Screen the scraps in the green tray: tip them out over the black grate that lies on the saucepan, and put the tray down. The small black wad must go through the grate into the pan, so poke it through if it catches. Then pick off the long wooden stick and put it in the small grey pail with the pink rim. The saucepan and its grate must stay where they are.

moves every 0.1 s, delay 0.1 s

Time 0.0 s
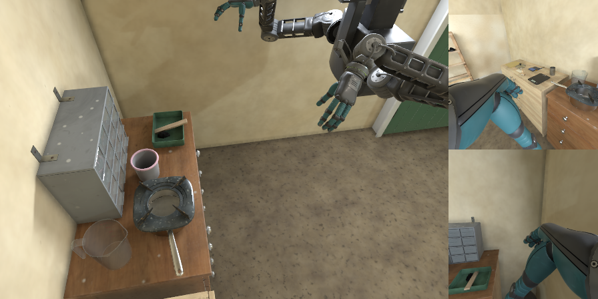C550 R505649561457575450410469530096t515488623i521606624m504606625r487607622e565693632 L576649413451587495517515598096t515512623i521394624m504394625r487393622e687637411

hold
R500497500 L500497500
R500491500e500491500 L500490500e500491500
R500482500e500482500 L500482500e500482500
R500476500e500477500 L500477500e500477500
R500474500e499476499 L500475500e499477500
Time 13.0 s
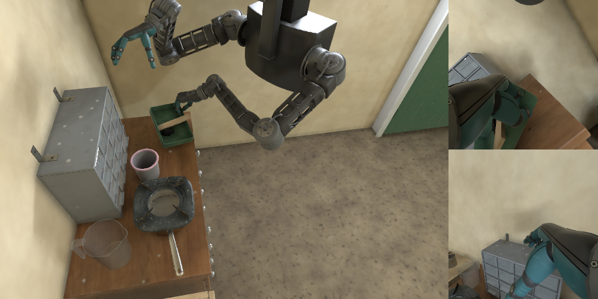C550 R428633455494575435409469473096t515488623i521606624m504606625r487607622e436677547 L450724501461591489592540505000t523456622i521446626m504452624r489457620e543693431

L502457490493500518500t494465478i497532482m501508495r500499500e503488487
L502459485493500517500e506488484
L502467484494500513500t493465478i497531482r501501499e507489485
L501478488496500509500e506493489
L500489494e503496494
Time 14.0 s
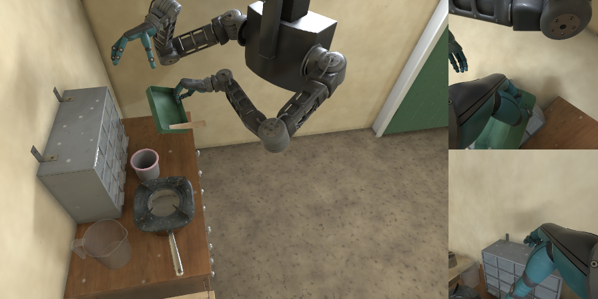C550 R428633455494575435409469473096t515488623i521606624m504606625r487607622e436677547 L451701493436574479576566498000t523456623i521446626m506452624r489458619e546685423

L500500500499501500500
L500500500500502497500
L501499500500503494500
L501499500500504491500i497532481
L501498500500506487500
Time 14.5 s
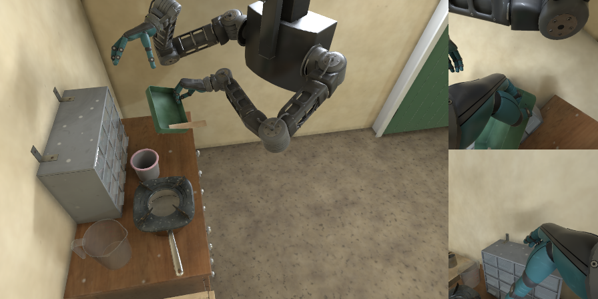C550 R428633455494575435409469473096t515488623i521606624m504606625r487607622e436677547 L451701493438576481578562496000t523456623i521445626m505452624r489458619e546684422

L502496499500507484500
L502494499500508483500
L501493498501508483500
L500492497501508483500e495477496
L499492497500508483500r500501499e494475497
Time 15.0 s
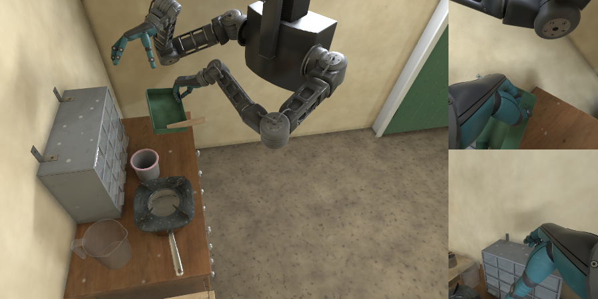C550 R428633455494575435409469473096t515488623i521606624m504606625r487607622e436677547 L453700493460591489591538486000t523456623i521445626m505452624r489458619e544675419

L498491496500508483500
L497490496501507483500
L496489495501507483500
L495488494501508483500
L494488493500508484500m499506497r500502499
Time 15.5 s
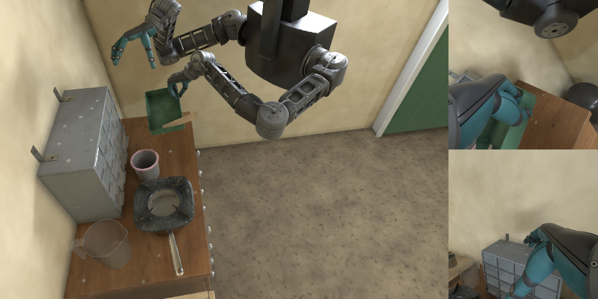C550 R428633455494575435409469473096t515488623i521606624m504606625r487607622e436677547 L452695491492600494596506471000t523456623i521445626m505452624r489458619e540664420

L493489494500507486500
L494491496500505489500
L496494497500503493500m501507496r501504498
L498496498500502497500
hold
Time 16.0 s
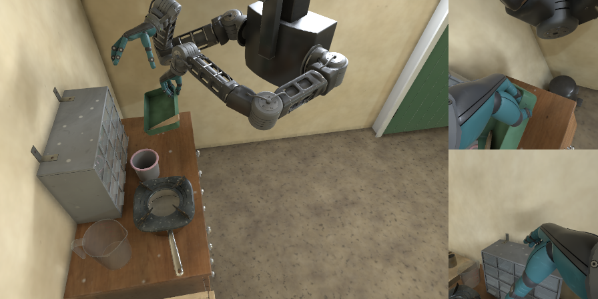C550 R428633455494575435409469473096t515488623i521606624m504606625r487607622e436677547 L451690489512599495591487461000t522456623i521445626m504451624r489457619e535659425

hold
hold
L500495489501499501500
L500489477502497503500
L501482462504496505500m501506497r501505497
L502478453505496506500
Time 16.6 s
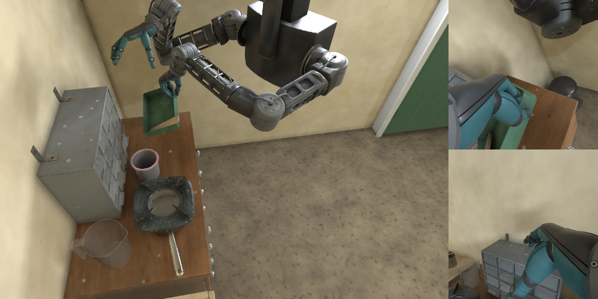C550 R428633455494575435409469473096t515488623i521606624m504606625r487607622e436677547 L450688484511599497592489462000t522456623i521445626m504451624r489458619e537659422

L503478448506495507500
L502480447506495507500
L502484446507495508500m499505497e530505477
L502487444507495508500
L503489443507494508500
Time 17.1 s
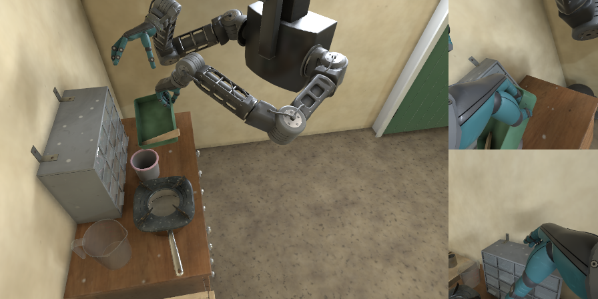C550 R428633455494575435409469473096t515488623i521606624m504606625r487607622e436677547 L451677457497600510595505470000t522456623i521445626m505451625r489458619e552661409

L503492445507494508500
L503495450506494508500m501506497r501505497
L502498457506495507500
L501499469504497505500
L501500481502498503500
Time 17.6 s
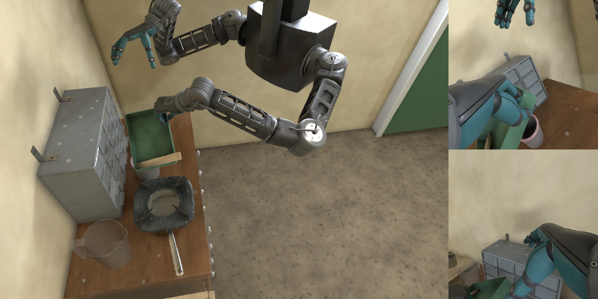C550 R428633455494575435409469473096t515488623i521606624m504606625r487607622e436677547 L452673430482596521596522482000t522456623i521445626m504452624r489458619e566667402

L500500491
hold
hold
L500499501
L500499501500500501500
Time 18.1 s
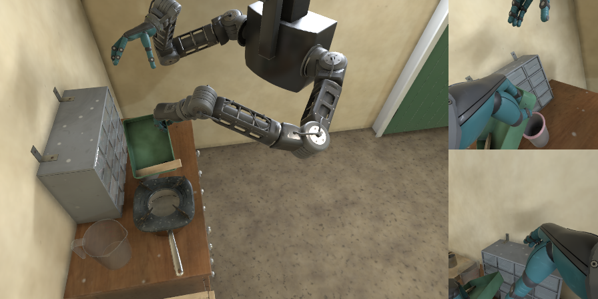C550 R428633455494575435409469473096t515488623i521606624m504606625r487607622e436677547 L452673425479595523596525484000t522456623i521445626m504452624r489458619e568669401

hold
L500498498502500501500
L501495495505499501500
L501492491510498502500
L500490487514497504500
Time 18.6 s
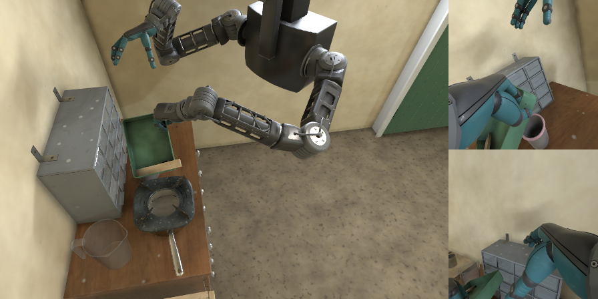C550 R428633455494575435409469473096t515488623i521606624m504606625r487607622e436677547 L453672424477594526595527486000t522456623i521445626m504452624r489458619e569669401

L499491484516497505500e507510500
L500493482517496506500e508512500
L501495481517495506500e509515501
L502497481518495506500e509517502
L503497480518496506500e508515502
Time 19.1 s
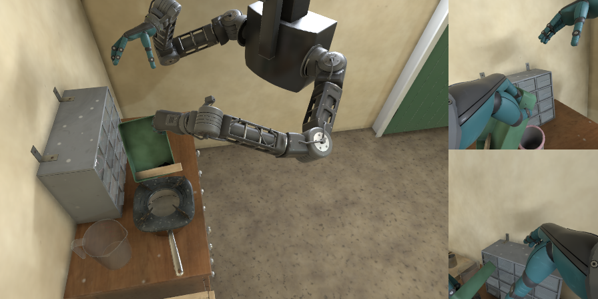C550 R428633455494575435409469473096t515488623i521606624m504606625r487607622e436677547 L452667417467580550593538502000t522456623i521445626m504452624r489459619e572675402

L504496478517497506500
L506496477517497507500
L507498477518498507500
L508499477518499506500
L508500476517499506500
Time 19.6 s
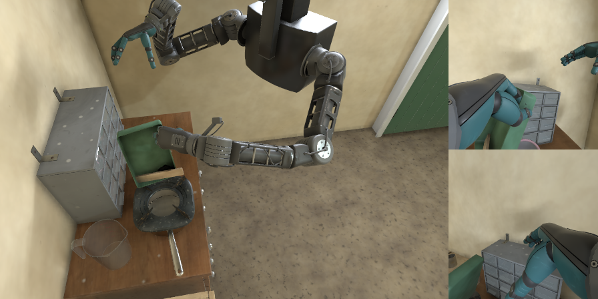C550 R428633455494575435409469473096t515488623i521606624m504606625r487607622e436677547 L454665407456557569588544520000t522456623i521445626m504452624r489459619e576684404

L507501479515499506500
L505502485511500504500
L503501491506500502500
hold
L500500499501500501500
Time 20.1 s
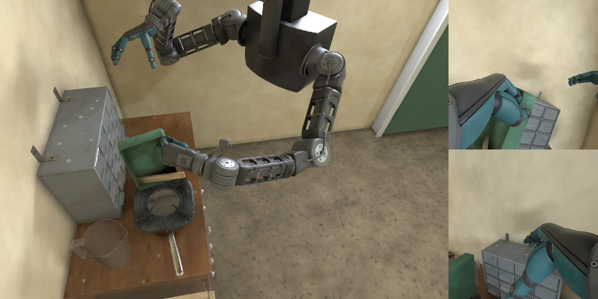C550 R428633455494575435409469473096t515488623i521606624m504606625r487607622e436677547 L458664397451533581583545532000t522456623i521445626m504452624r490459618e575690406

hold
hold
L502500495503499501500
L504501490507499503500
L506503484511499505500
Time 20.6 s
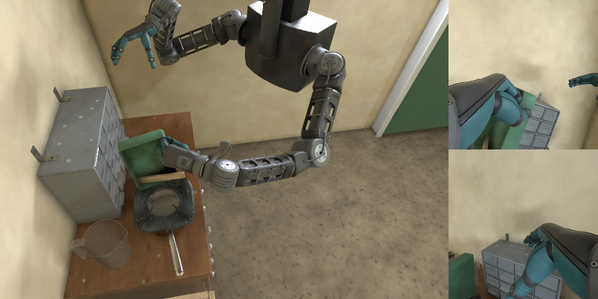C550 R428633455494575435409469473096t515488623i521606624m504606625r487607622e436677547 L458664396451531581583545533000t522456623i521445626m504453624r490459618e575691407

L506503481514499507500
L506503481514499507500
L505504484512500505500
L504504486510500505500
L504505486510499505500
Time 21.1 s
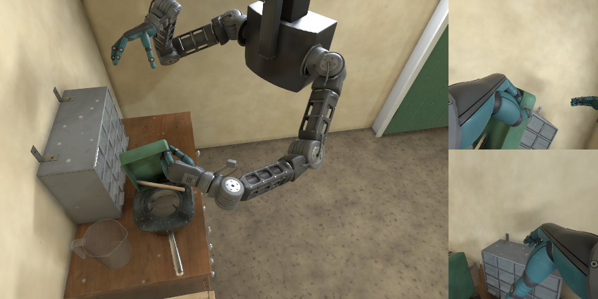C550 R428633455494575435409469473096t515488623i521606624m504606625r487607622e436677547 L461665387447507585577545545000t522456623i521445626m504453624r490460618e573695410

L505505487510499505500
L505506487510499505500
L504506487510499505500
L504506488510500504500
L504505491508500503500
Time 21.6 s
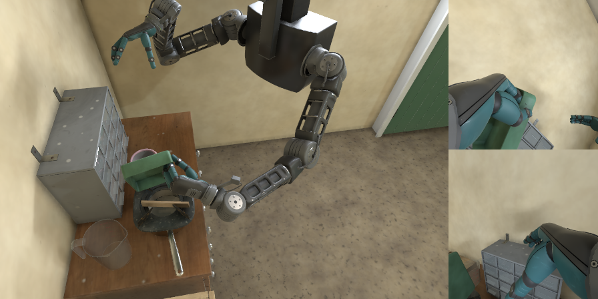C550 R428633455494575435409469473096t515488623i521606624m504606625r487607622e436677547 L464667379446485583572542555000t522456623i521445626m504453624r490460618e570698414

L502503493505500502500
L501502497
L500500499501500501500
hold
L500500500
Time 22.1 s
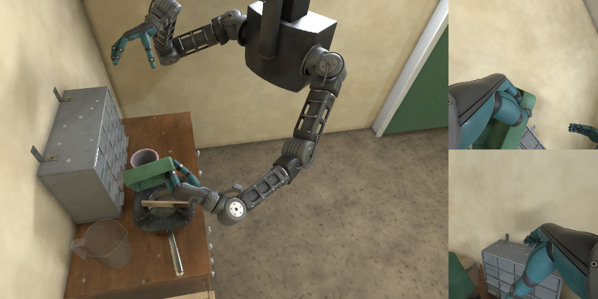C550 R428633455494575435409469473096t515488623i521606624m504606625r487607622e436677547 L465668376447476581571540558000t522456623i521445626m504453624r490460618e569699415

L500498501499500500500
L499495508496500499500e507500497
L497491517492500498500
L495487527487501497500
L493483535483502496500
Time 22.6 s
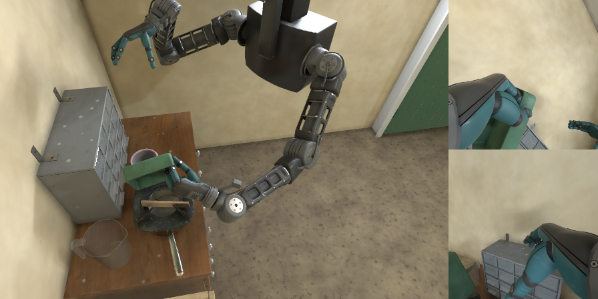C550 R428633455494575435409469473096t515488623i521606624m504606625r487607622e436677547 L464667380447481582572542556000t522456623i521445626m504453624r490460618e571699414

L493483540482502495500
L493485542481501495500
L493489543481501496500
L493491543481501496500r500502498e509490490
L493494545482502495500e508487489
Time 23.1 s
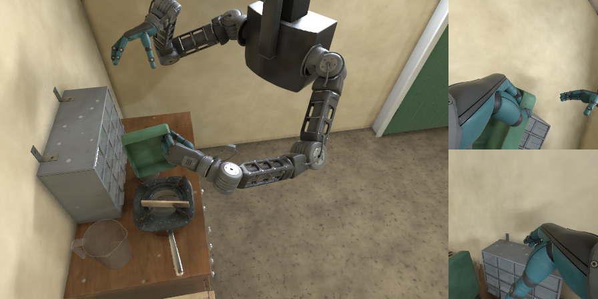C550 R428633455494575435409469473096t515488623i521606624m504606625r487607622e436677547 L460660401449514585577551538000t522456623i521445626m504453624r490460618e576698411

L493496545482502495500
L493499547481502496500
L493502548481501496500i497533481r501504498
L494506548482501495500
L495508549482502495500
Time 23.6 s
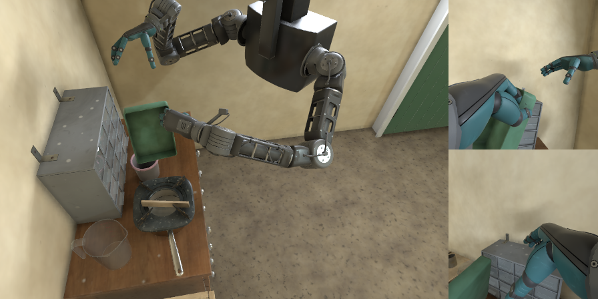C550 R428633455494575435409469473096t515488623i521606624m504606625r487607622e436677547 L457660423453544577582554519000t522456623i521445626m504453624r489459618e578691406

L494512551481502496500r500502498
L494514552481502496500e488480495
L495516551481501495500
L495518549481501495500r501504498
L495520549482502496500
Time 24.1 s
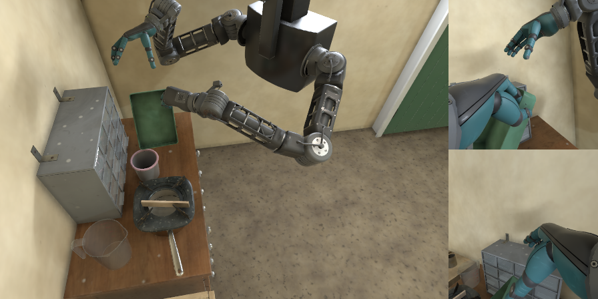C550 R428633455494575435409469473096t515488623i521606624m504606625r487607622e436677547 L454668452461574555588548497000t522456623i521445626m504453624r489459617e573681403

L496521548482502496500
L497522546481501495500
L497524544481501495500
L497527542481502496500
L498531540481502496500
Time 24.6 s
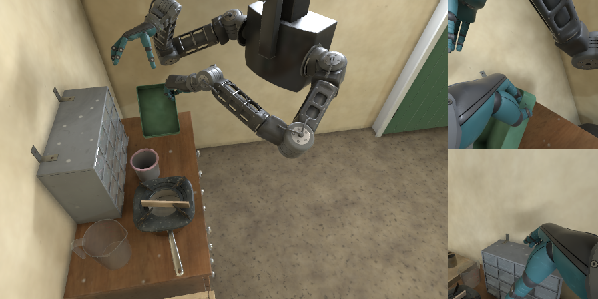C550 R428633455494575435409469473096t515488623i521606624m504606625r487607622e436677547 L451681477470592527591536480000t522456623i521445626m504453624r489460618e558675408

L498536537481501495500
L498540534481501495500e470494524
L499545529483501496500e474498524
L500549523484502496500e479505524
L501552517486502496500e484509522
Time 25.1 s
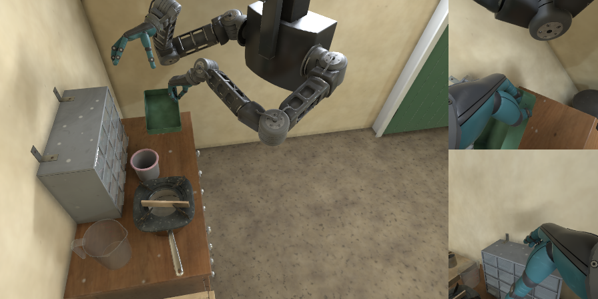C550 R428633455494575435409469473096t515488623i521606624m504606625r487607622e436677547 L450702495479598494593518469000t522456623i521445626m504453624r489460618e542672420

L501553513488501497500e488511520
L501551509489501498500e493522520
L501547507490501498500e500536522
L501537505494500499500e505536518
L501525503497500500500e505522510
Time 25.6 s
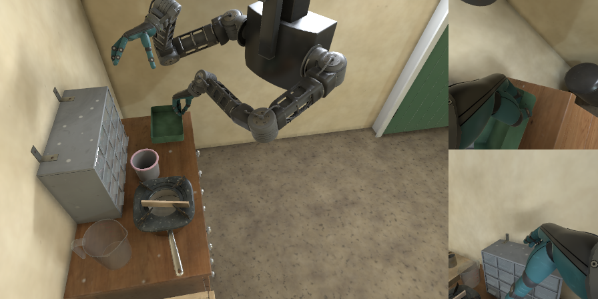C550 R428633455494575435409469473096t515488623i521606624m504606625r487607622e436677547 L451727500484595474593506464000t522456623i521445626m504453624r489460618e537683432

L500514500
L500507500
L500503500
hold
hold
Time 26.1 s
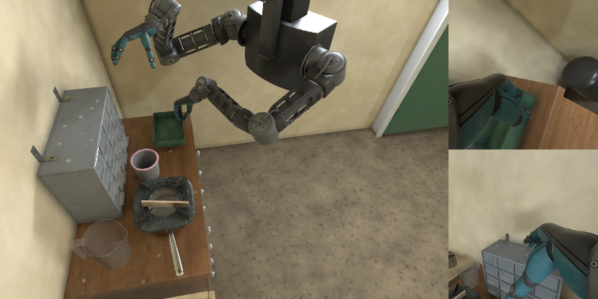C550 R428633455494575435409469473096t515488623i521606624m504606625r487607622e436677547 L451737501485594470593504464000t522456623i521445626m504453624r489460618e538689435

hold
Lt494471484i498526487m501504498r501503498
L500500500t496490496i500509496m500501499r500501499
Lt500501500i500499500m500499500r500499500
Lt499503500i500497500m499497500r500497500
Lt499505500i499496500m500495500r499496500
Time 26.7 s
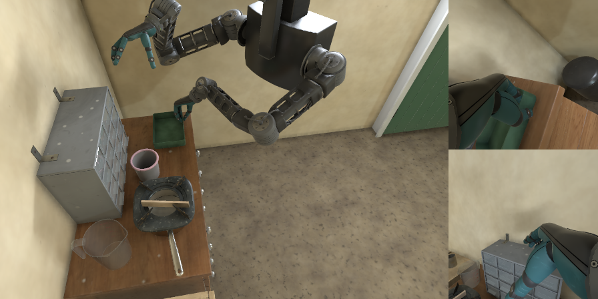C550 R428633455494575435409469473096t515488623i521606624m504606625r487607622e436677547 L451738501485594470593504464000t524458623i521443627m504451624r488459618e538689435

Lt494517501i500486499m500482500r498480502
Lt492519501i500487498m500485500r499478503
Lt494511501i500493499m500488501r500486502
Lt497502501r501491502
Li500502501r501495501
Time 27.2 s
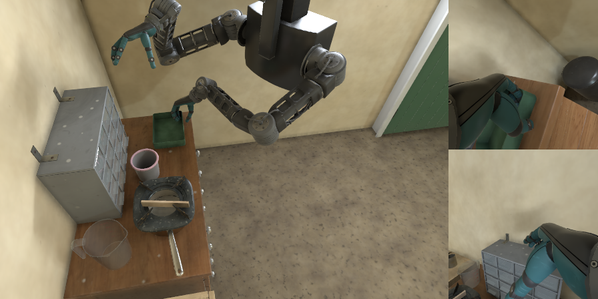C550 R428633455494575435409469473096t515488623i521606624m504606625r487607622e436677547 L451737501485594470593504464028t516475624i521431625m504434625r487438621e538689435

L500498500t499499500
L500490500
L501478499r500499500
L503464495
L507455490
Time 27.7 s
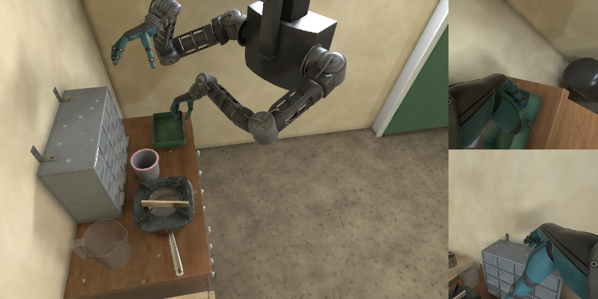C550 R428633455494575435409469473096t515488623i521606624m504606625r487607622e436677547 L451733501484594470593504464026t515474624i521432626m504433625r488433622e538688434

L510452485
L511454482e504479481
L509463483e504481484
L507475487
L504487494
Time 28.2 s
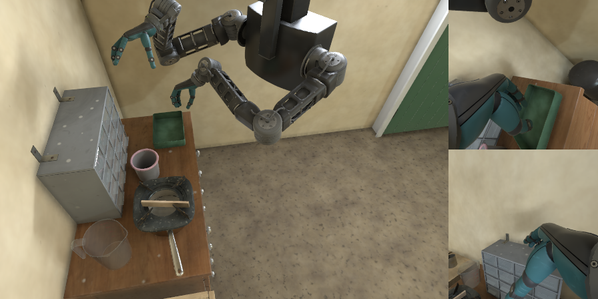C550 R428633455494575435409469473096t515488623i521606624m504606625r487607622e436677547 L457708493484594471593504463026t515474624i521432626m504433625r488432622e539678426

hold
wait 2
Lt500501500i501498500
Lt500509502i501489502m500494501r500505497
Lt499522502i502478502m501481502r501519485
Lt500532499i502469499m502469501r502529464
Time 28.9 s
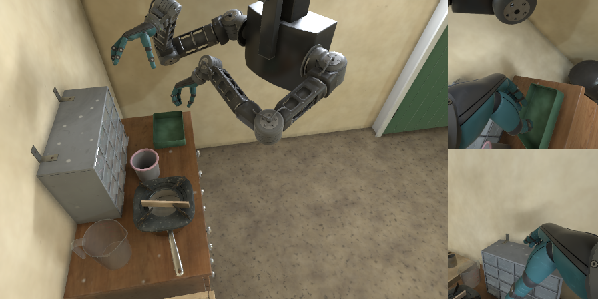C550 R428633455494575435409469473096t515488623i521606624m504606625r487607622e436677547 L457706492485594470593504464031t515476625i521429627m504432626r488433621e540677424

Lt500529497i502473496m502468499r502521455
Lm502479498r501507463
Lr501499480
hold
hold
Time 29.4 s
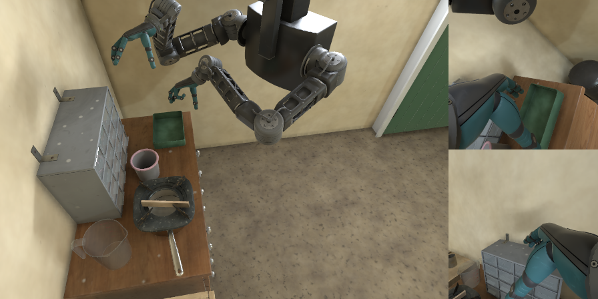C550 R428633455494575435409469473096t515488623i521606624m504606625r487607622e436677547 L457706492485594470593504464096t515511623i524394624m506394626r490460569e540677424

Lr500500499
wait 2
L500499499t500499501i500502501m500501500
L500498492502496501500t500489502i500516502m500512500
L499496482503492502500t500488501i500516501
L499494470504488503500t500487501m500511500
L498491462505485504500i500508499m500512500
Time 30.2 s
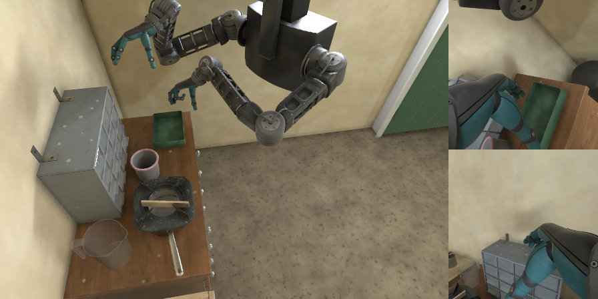C550 R428633455494575435409469473096t515488623i521606624m504606625r487607622e436677547 L457705488485595472595506469084t515505624i524408626m506403626r490460566e542677423

L498491459506483505500i500512500m500512500
L498492458506482505500t500497498i500513500m500512500
L498492458506482505500t500492499i500505500m500511500e517501486
L498492458506483505500t500489500i500505500m500505500
L498492458506483505500t500488500m500505500
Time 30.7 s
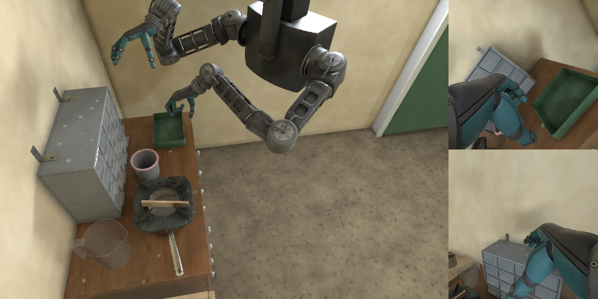C550 R428633455494575435409469473096t515488623i521606624m504606625r487607622e436677547 L456701467484596478599516501057t515493624i524423625m506420626r490460566e551679415

L498494459506482504500t500496500i500504500m500503499
L498494459506482504500t501482497i499511498m500512497r500500498
L498494458506483505500t500496500i500502500m500503500r499500500
L499495458506483505500t501483497i499506499m500506499r500500498
L499496458506482505500t500506501i501494501m500494501r500500501e511501494
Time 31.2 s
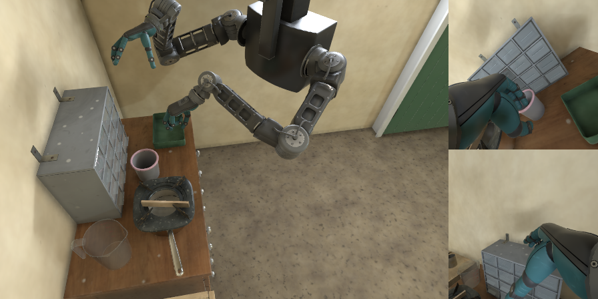C550 R428633455494575435409469473096t515488623i521606624m504606625r487607622e436677547 L455697444482597484591522534029t515475623i523432624m506431624r490460565e559681410

L498496459506482505500e508499495
L498496458506483505500e508500496
L498497458506483505500i500498500e506501497
L499498458506482505500
L499498458506482505500
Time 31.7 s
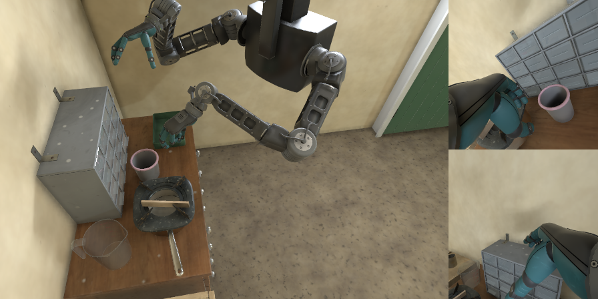C550 R428633455494575435409469473096t515488623i521606624m504606625r487607622e436677547 L455695422478597489573524564040t515481624i524426625m506425625r490460566e564682408

L498498458505483505500
L498499458505483505500
L499499459506482505500
L499500459506482505500
L498500459506483505500e496495500
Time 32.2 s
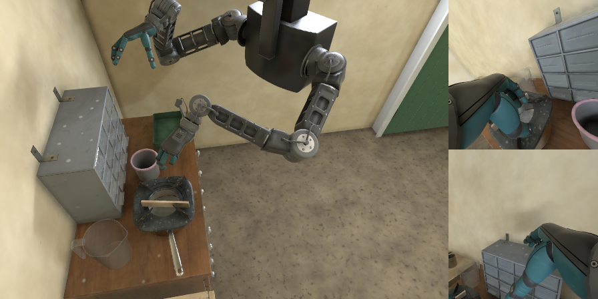C550 R428633455494575435409469473096t515488623i521606624m504606625r487607622e436677547 L454694401473596491548522585041t515481624i524425625m506425625r490460566e564682407

L498501458506483505500
L499501458505483505500
L499501463505484504500
L499501469504487504500
L499501478503491503500
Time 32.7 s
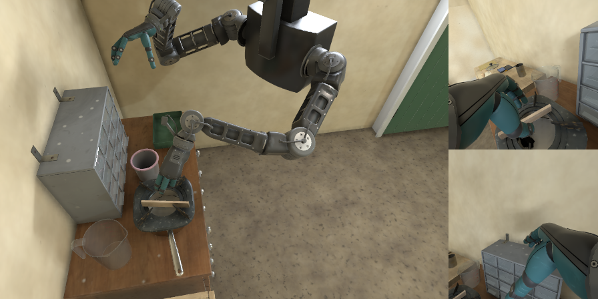C550 R428633455494575435409469473096t515488623i521606624m504606625r487607622e436677547 L453695379466594493517514598041t515481624i524425625m506425625r490460566e561680408

L500501486502494501500
hold
hold
L500500500
hold
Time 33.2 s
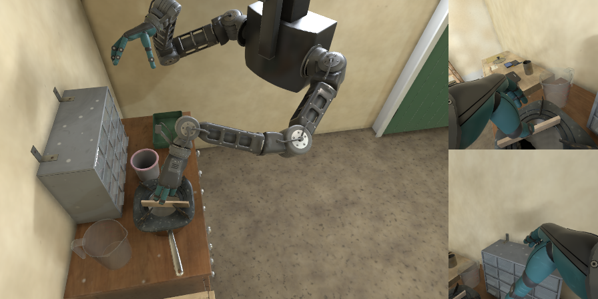C550 R428633455494575435409469473096t515488623i521606624m504606625r487607622e436677547 L453695371465593493504509599041t515481624i524425625m506425625r490460566e558679409

L500501500t500495500i500505500m500504500
L500508501500499501500
L500518502t500495500m500504500
L500527503t500496500i500505500m500504500
L501530502t500497500m500504500
L501526500501499500500t500499500i500501500m500501500e504507501
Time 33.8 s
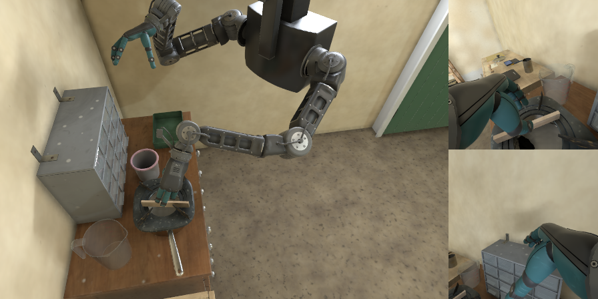C550 R428633455494575435409469473096t515488623i521606624m504606625r487607622e436677547 L453700371464593492503509599031t515476624i524430625m506430625r490460566e559682410

L500520499t500490498i499504499m500504499r500500499
L500513499500500500500t499498500i500501500m500502500r500500501
L500509500t500491498i499505499m500505499r500500499
Lt500503501i500498501m500499501r500500501
Lt500503501i500499501m500499501
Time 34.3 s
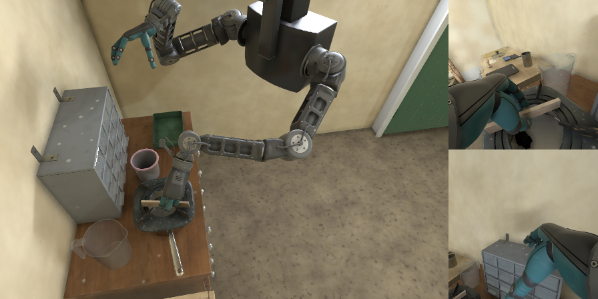C550 R428633455494575435409469473096t515488623i521606624m504606625r487607622e436677547 L453712371464593493503509600019t515469624i523436625m506435624r490460566e561685411

hold
hold
Lt500495500i500506500m500505500
Li500507500
Lt500495500i500507500m500505500
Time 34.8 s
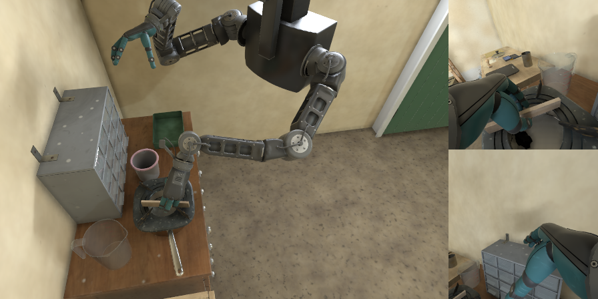C550 R428633455494575435409469473096t515488623i521606624m504606625r487607622e436677547 L453712371464593493503509600018t515469624i523437626m506436625r490460566e561686411

Lt500496500i500507499m500505500
Lt500496500i500507499m500505500
Lt500496500i500506500m500505500
Lt500501500i500501500m500506500
Lm500506500
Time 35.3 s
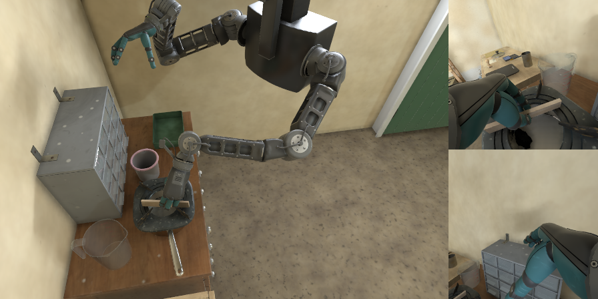C550 R428633455494575435409469473096t515488623i521606624m504606625r487607622e436677547 L453712371464593493503509600006t515465625i524445626m506444626r490460566e561686411

Lt500494499i499504499m500502499
Lt501485496i499508498m500502498r500500498
Lt502480493i498510496m499504496r500500497
Lt502480493i498511496m499507496
Li497511496m499509495r500500497
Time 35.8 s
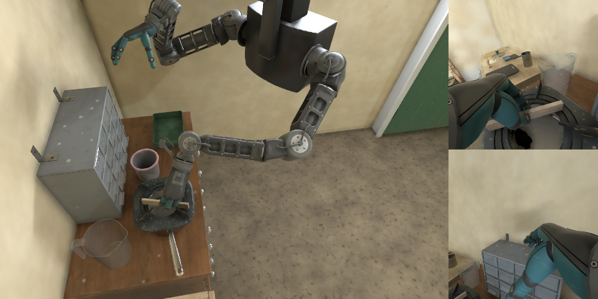C550 R428633455494575435409469473096t515488623i521606624m504606625r487607622e436677547 L453712371464593493503509600003t515464625i524447626m507445626r490460565e561686411

Lr500500497
hold
Lm499509496r500500497
hold
L500499500r500499497
L500494500
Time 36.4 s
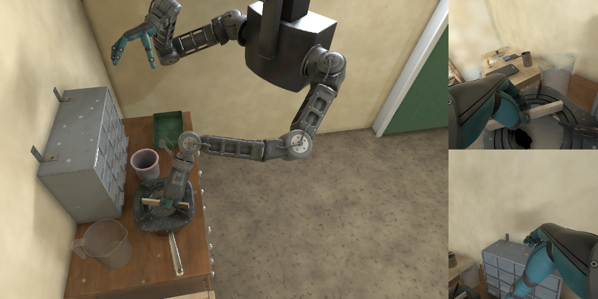C550 R428633455494575435409469473096t515488623i521606624m504606625r487607622e436677547 L453712371464593493503509600003t515464625i524447626m506445625r490460560e561686411

L500485500
L499471502499501499500i497512495r500499498
L497463505497504497500
L493468510494508494500
L490480515491511492500
